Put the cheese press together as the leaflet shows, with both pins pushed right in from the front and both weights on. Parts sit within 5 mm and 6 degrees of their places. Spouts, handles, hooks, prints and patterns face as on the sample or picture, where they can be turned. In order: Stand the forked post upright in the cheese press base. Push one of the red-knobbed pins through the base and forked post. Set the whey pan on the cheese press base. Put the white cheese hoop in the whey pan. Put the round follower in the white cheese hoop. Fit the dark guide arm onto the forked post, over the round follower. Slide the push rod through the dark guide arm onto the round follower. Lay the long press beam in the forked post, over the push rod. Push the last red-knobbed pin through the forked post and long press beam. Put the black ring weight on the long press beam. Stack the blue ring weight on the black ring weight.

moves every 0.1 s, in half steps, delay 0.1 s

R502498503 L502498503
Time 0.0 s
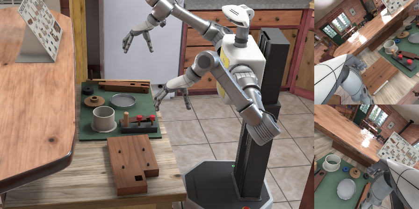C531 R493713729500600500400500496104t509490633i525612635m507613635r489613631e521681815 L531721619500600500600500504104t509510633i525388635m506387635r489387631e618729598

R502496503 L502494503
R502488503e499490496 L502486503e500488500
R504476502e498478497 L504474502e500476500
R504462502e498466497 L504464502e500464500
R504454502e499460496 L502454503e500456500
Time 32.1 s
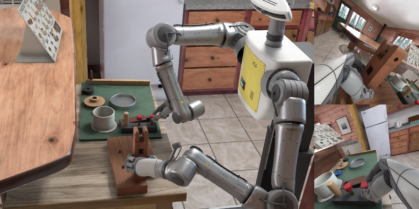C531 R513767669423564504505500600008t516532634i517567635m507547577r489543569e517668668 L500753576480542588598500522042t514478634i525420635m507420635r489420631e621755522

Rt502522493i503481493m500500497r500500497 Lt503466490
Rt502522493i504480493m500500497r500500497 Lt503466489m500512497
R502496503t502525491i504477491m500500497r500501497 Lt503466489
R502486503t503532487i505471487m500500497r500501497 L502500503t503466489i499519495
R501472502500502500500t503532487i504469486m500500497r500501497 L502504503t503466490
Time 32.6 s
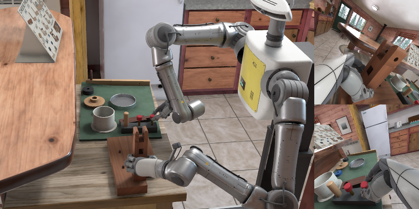C531 R513767669423564504504500600007t516533634i518567635m507547573r489544564e517668668 L500753576480542588598500522042t514478634i524421635m507420635r489420631e621755522

R502452499t504533486i505468485m500500497r500501497 L502506503t503466490
R504438495497502500500t504533486i505468485m500500497 L502510503t503466490
R507440482490508500500t503533486m500501497r500501498 L502512503t503466490
R512450469484516502500t504533486r500502499 L502516503t503466490
R513460463478522501500t504533486e505464514 L502518503t503466490
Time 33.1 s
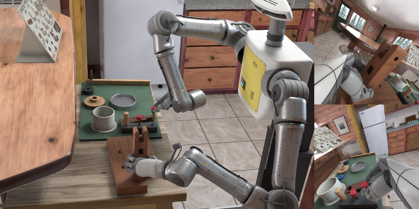C531 R515753666424564504511506599007t516534634i517567635m507548568r489546560e518655672 L500754576480542589598501522042t514478634i526420635m507420635r489420631e621755523

R512468462474526502500t504533486m500501499e503470515 L502520503t503466490i498520495
R513474461471526501500t504533486 Lt503466490
R512476459471526501500t504533486 Lt503466490
R512478459471526501500t504533486 Lt503466490
R514482458471528501500t504533486 Lt503466490
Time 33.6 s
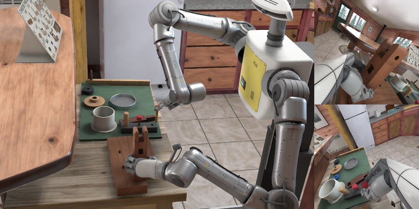C531 R518746656424565507532528591008t516534634i517567635m507549567r489547560e518650675 L500754576480542589598501522042t514478634i527421635m508420635r489420631e621755523

R514486458471528501500t504533486 Lt503466490
R512488456471526501500t504533486 Lt503466490
R514490455471526501500t504533486 Lt503466490
R514494455471526501500t504533486 Lt503466490
R513498453471526501500t504533486 Lt503466490
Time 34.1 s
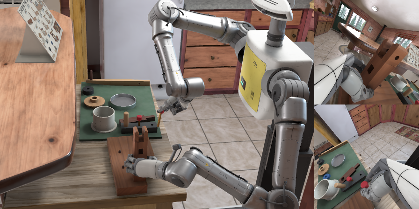C531 R522743644425566509552549570008t516534634i517567635m507549567r489547560e518649677 L500754576480542589598501522042t514478634i527421635m508420635r489420631e621755523

R513500453471526501500t504533486 Lt503466490
R514502455471526501500t504533486 Lt503466490
R514506455471528501500t504533486 Lt503466490
R512510456471528501500t504533486 Lt503466490
R511512457471526501500t504533486 Lt503466490
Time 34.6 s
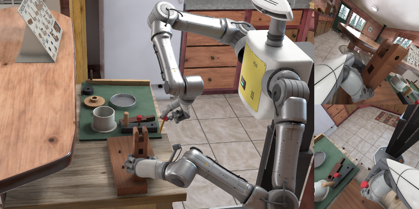C531 R526744631427567511565565540008t516534634i517567635m507549567r489547560e517652677 L500754576480542589598501522042t514478634i527421635m508420635r489420631e621755523

R511514457471526501500t504533486 Lt503466490
R511518457470526500500t503533486 Lt503466490
R509520458470526500500t503533486 Lt503466490
R509522458470526502500t503533486 Lt503466490
R510524460471526501500t503533486 Lt503466490
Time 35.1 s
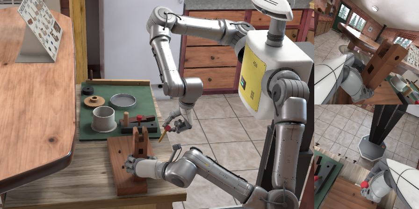C531 R528749620429569511570571505008t516534634i517567635m507549567r489547560e516657677 L500754576480542589598501522042t514478634i527421635m508420635r489420631e621755523

R510526463471526501500t503533486 Lt503466490
R508526464471526501500t503533486e498516497 Lt503466490
R508528464470526502500t503533486 Lt503466490
R507528462470526502500t503533486 Lt503466490
R507530465471526501500t503533486 Lt503466490
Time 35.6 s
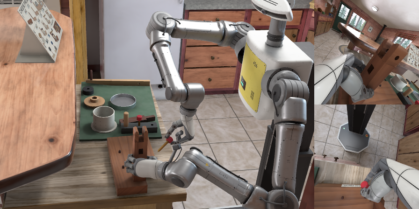C531 R531756609430571511565569470008t516534634i517567635m507549567r489547560e516661675 L500754576480542589598501522042t514478634i527421635m508420635r489420631e621755523

R507532465471526501500t503533486 Lt503466490
R505534466471526501500t503533486 Lt503466490
R505532466470526502500t503533486 Lt503466490
R506532468470526502500t503533486 Lt503466490
R505534469471526501500t503533486e494570505 Lt503466490
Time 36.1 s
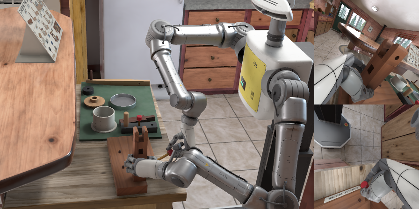C531 R532764599432573510553558438008t516534634i517567635m507549567r489547560e515669672 L500754576480542589598501522042t514478634i527421635m508420635r489420631e621755523

R502536469471526501500t503533486e491602519 Lt503466490e500506507
R500536470470526502500t503533486e496634532 Lt503466490
R502538469471526504500t503533486e510668540 Lt503466490
R499538468471526504500t503533486e528680541 Lt503466490
R495538469472526503500t503533486e542664534 Lt503466490
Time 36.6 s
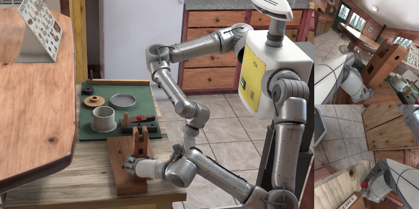C531 R533774590434575508534539415008t516534634i517567635m507549567r489547560e515698677 L500754576480542589598501522042t514478634i527421635m508420635r489420631e621755523

R489538468478522504500t503533486e544626520 Lt503466490
R485536469484516505500t503533486e539588506 Lt503466490
R481524477488508504500t503533486e527554503 Lt503466490
R481512487t503533486e515532507 Lt503466490
R488504497t503533486 Lt503466490
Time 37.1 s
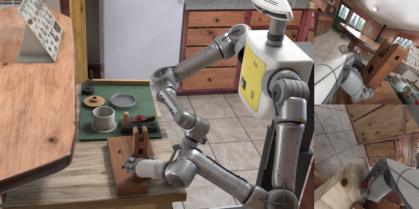C531 R529782582434575506520525405008t516534634i517567635m507549567r489547560e524727682 L500754576480541589598501522042t514478634i527421635m508420635r489420631e621755523

Rt503533486 Lt503466490
Rt503533486 Lt503466490
Rt503533486 Lt503466490
Rt503533486 Lt503466490
R497498502t503533486e504508502 Lt503466490
R492498503500500503500t503533486e508514507 Lt503466490
R490498503t503533486e509516508 Lt503466490
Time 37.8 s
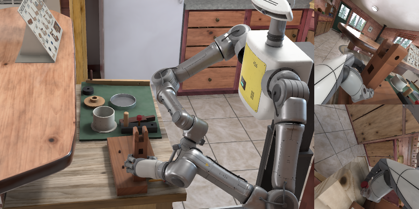C531 R528782582433574505520525405008t516534634i517567635m507549567r489547560e526730683 L500754576480542589598501522042t514478634i527421635m508420635r489420631e621755523

R488498501500498503500t503533486e508516507 Lt503466490
R490498500t503533486 Lt503466490
R489498498t503533486 Lt503466490
R489498498t503533486 Lt503466490
R490500500t503533486 Lt503466490
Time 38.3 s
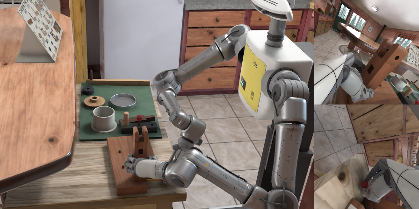C531 R525782582432573505521525405008t516534634i517567635m507549567r489547560e527732684 L500754576480542589598501522042t514478634i527421635m508420635r489420631e621755523

R490500500t503533486 L505516504t503466490
R487500499t503533486 L509518506t503466490
R487498499t503533486 L511518505t503466490
R487498499t503533486 L512518506t503467490
R486498498t503533486 Lt503467490r500505499
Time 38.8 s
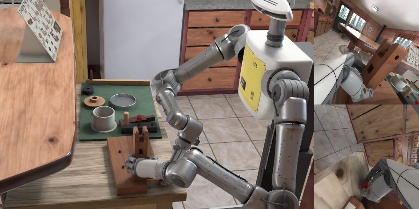C531 R523782581432574505521525406008t516534634i517567635m507549567r489547560e526732684 L501754576479542589598501522042t514477634i527419635m508419635r489419632e621756523

R484500499t503533486 Lt503468490
R484500499t503533486 Lt503468490
R484498499t503533486 Lt503468490
R486498498t503533486 Lt503468490
R487498499t503533486 Lt503468490
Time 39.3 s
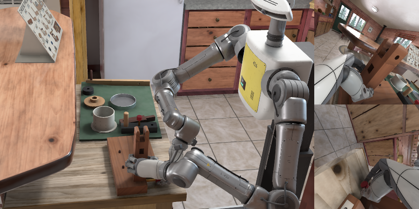C531 R519782581432573505521525406008t516534634i517567635m507549567r489547560e526731684 L501754576479542589597502522042t514477634i527419635m508418635r489418631e622756523

R486500501t503533486 Lt503468490r499505499
R484500499t503533486 Lt503468490
R484500499t503533486 Lt503468490
R486498498t503533486 Lt503468490
R486498501t503533486 Lt503468490
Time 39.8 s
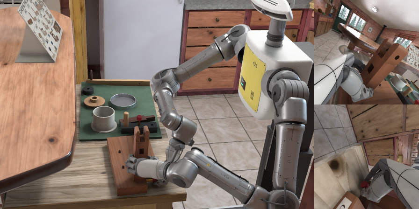C531 R516782580432573505521525406008t516534634i517567635m507549567r489547560e526730684 L501754576479541589597502522042t514477634i527419635m508418635r489418631e622756523

R486498501t503533486 Lt503468490
R484500499t503533486e495490496 Lt503468490
R486500498t503533486 Lt503468490
R486498498t503532486 Lt503468490
R486498501t503532486 Lt503468490
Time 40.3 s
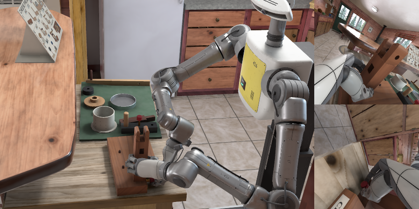C531 R514782579432573505521525406008t516534634i517567635m507549567r489547560e525729684 L501754576479541589597502522042t514477634i527419635m508418635r489418631e622756523

R484498499t503532486 Lt503468490
R484500499t503532486 L508518504t503468490
R486500498t503532486 L509518506t503468490
R487498499t503532486 L512518506t503468490
R487498499t503532486 L512518506t503468490r500505499
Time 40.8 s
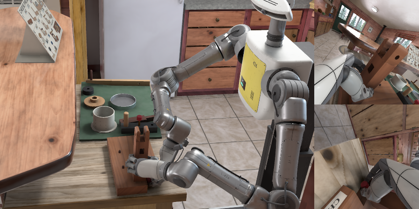C531 R511782579432573505521525406008t516534634i517567635m507549567r489547560e525728683 L502754576479541589597502522042t514476634i527419635m508418635r489417631e622756523

R487498499t503532487 L512518506t503469490
R486500501t503532487 L512518506t503470490r500505499
R483500500t503532487 L512518506t503470491r500505499
R482500499t504532487 L512518506t502471491
R479500498t504532487 Lt502471491r500505499
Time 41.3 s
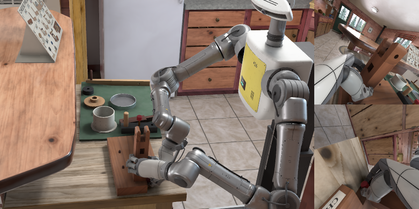C531 R510782579433574505520525405008t516534634i517567635m507549567r489547560e525728683 L502754576478542588597502523042t515473633i527416636m508415636r489414631e623756524

Rt504532487 L510518507t502472490r500505499
Rt504532487 Lt502472490
R484500502t504532487 L508518507t502473491r499505500
R490500503t504532487 L505516506t502474491r499505500
R495500504t504532487 L502516506t502474491
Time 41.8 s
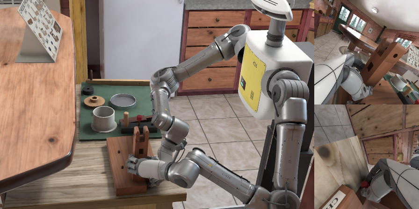C531 R509782578433574505520525405008t516534634i517567635m507549567r489547560e525728683 L502754576478541588597503523042t515471633i528414636m508413636r489412631e623756524

R501498504t504532487 L501514504t502474491
R504498505t504532487 L498514504t502473491
R505500504t504532487 L497512502t502472491r500505499
R507500502t504532486 L497512502t502472490r500505499
Rt504533486 L500512503498502497500t502471490
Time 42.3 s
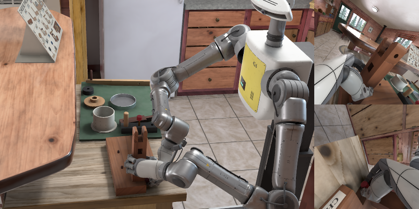C531 R509782579432573505521525405008t516534634i517567635m507549567r489547560e525728683 L501755576479541589597501522042t515474633i527416636m508416636r488414631e621756524

R504498502t504533486 Lt503470490i496523495m499515496
Rt504533486 Lt503469490m499514497
Rt504533486 Lt503469490i497522495
R500498503t504533486 L504512502t503469490
R495500504t504533486 L507512502t503469490r500503500
R491500502500498503500t504532486 L511514505t503469490
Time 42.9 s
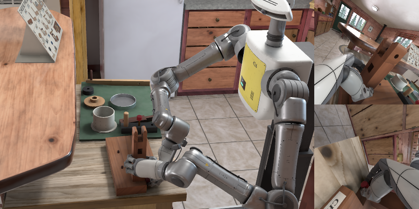C531 R510782579432573505521525406008t516534634i517567635m507549567r489547560e525729684 L500755576480542589598501522042t514475633i527417636m508417636r488416631e621756523

R488500501t504532486 L514514505t503469490
R488498501t504532486 L514514505t503470491i496523495m498515496r500505499
R487498499500500500500t504532487 L514514505t502471491r500505499
R487498499t504532487 L514514505t502472491
R486498501t504532487 Lt502472491r500505500
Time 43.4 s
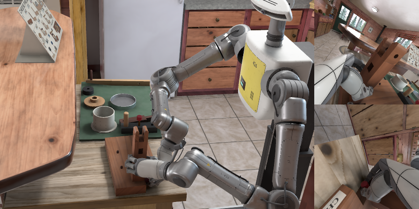C531 R509782579432573504521525406008t516534634i517567635m507549567r489547560e525728684 L501754576478542588597502523042t515472633i526414636m507414636r489413631e622756524

R486500501t504532487 L515514507t502473491r500505500
Rt504532487 Lt502473491
Rt504532487 L513514508t502474491r500505499
R491500502t504532487 L510514507t502475491
R495498504t504532487e496492498 L506514505t502475491
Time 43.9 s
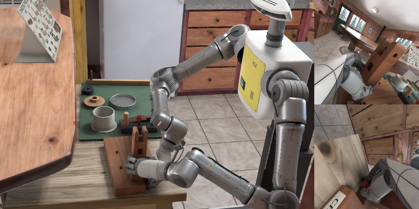C531 R508782578432573504521525406008t516534634i517567635m507549567r489547560e525728683 L501754576478542588597503523042t515470633i526412636m507412636r489411631e623756524

R498498504t504532487 L504514505t502475491
R502500503t504532487 L501512504t502474491
R504500505t504532487 L500512503t502474491
R505500504t504532486 L500512503t502473490r500504500
Rt504533486 Lt502471490r500504500
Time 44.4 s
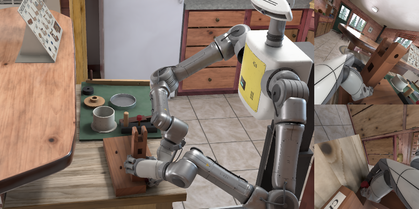C531 R508782579432573504522525406008t516534634i517567635m507549567r489547560e524728684 L500755576479542588597502523042t515473634i526415636m507415636r489414631e621756524

Rt504533486 Lt503470490i498524495
R501498502t504533486 Lt503470490m499515497
Rt504533486 Lt503470490
Rt502519494i503481493 L502508503t501483495i498513498m500508498r500502500
Rt500502500i500498500 L502502503499500498500t500498500i499501500m500501500r500501500
R500500503t500499500i500501500 L501498502498500501500t500501500i500499500m500499500r500499500
Li500499500
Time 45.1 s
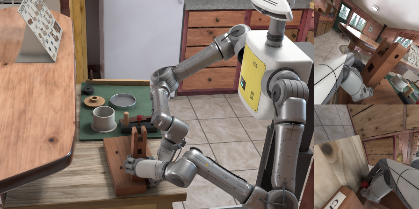C531 R509782579432573504522525406009t516533634i517567635m507549567r489547560e524728684 L500755576479542588597501523043t514475634i526416636m507415636r489415631e621756523

R505500504t500500499i500500499 L502498503i500499500m500499500r500498500
R515500507t500499500i500500499 Lt500500499i500499500m500499500r500498500
R534498512t499496500i500504500 Lt499504500i500496500m500495500r500495500
R559498519t499495500i499506500m500499505r500498505 Lt498512500i499493499m500493499r500492500
R575496527503498500500t499496500i499505500m500498508r500497507e506512508 Lt498515500i499491499m500491499r500490500
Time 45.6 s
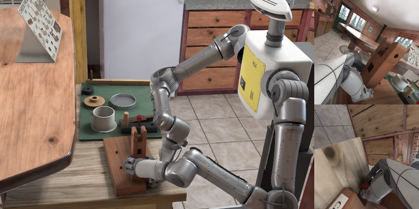C531 R512783580432573504522525406013t515531634i517570635m507549567r489547560e525729685 L500755576479542588597501522049t514477633i526413636m507413636r488412631e621756523

R579494536504492499500t500499500i500501500m500499509r500497507e499504516 Lt498513500i499492499m500492499r500491500
R571490552509484496500i500499500m500499507r500499506e499510533 Lt499507500i500496500m500496500r500495500
R559488571514476492500m500500502r500499504e500514554 Li500500501m499500500r500499500
R543482585516470491500m499500502r500500503 Li500502500m499502500r500501500
R528478596516468491500m499500502 Li500502500r500502500
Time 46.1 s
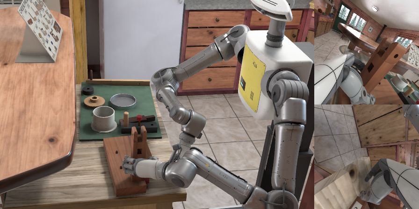C531 R531781593434575500535531412017t515527634i517574635m507547577r489543570e525732697 L500754576479542588597501522074t511493634i525404636m507404635r488401631e621755523

R515476598518468491500 Lm500501500r500503500
R503476599518468491500m500500502e472444583
R496476600518466491500e476436585
R489474600517466490500e482434587
R485474601519468489500
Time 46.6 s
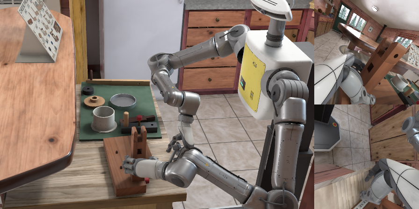C531 R534776615439579493559539429017t515527634i517574635m507547580r489544571e520722714 L500755576479542588597501522072t511493634i525405635m506405635r488404631e621756523

R479476600518468491500
R475476598518468491500
R472476597517468490500
R471478596517468490500
R469480597518466491500
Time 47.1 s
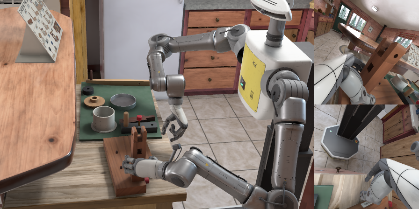C531 R529770641449585489580542457017t515527634i517574635m507547580r489544571e520707736 L500754576479542588597501522072t511493634i525405635m506405635r488404631e621756523

R467480596518466491500
R465478595518468491500
R464480593518468491500
R461482593518468491500
R461482593518468491500
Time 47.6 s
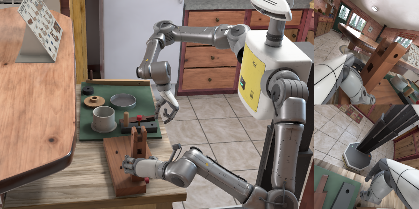C531 R521765665460591488591539489017t515527634i517574635m507547580r489544571e525697752 L500754576479542588597501522072t511493634i525405635m506405635r488404631e621756523

R460482594518466491500
R458482595517470493500e516464528
R457484596514476495500e520466530
R456486599509484496500e527470537
R453490602e534474542
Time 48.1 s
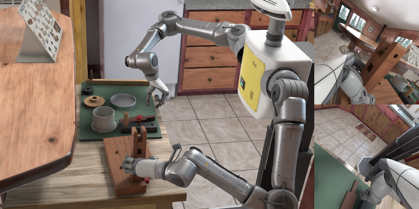C531 R511761690469595491593532520017t515527634i517574635m507547580r489544571e530688762 L500754576479542588597501522072t511493634i525405635m506405635r488404631e621755523

R453494602e536474543
R453498602501500502500e536478538
R453502599e529486533
R455512595
R460522581
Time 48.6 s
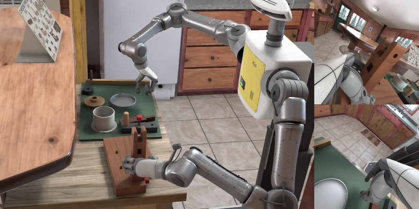C531 R499761716471595492592530524017t515527634i517574635m507547580r489544571e540682773 L500754576479542588597501522072t511493634i525405635m506405635r488404631e621756523

R471532559
R482534536
R493528518
R499518506
hold
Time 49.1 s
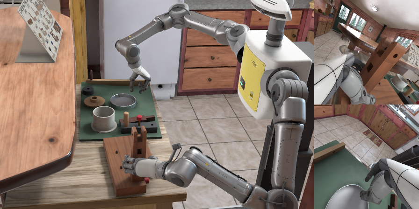C531 R492768730471595492592530524017t515527634i517574635m507547580r489544571e543684775 L500755576479543588597501522072t511493634i525405635m506405635r488404631e621756523

R502500499
hold
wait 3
R502498496 L503498498
hold
hold
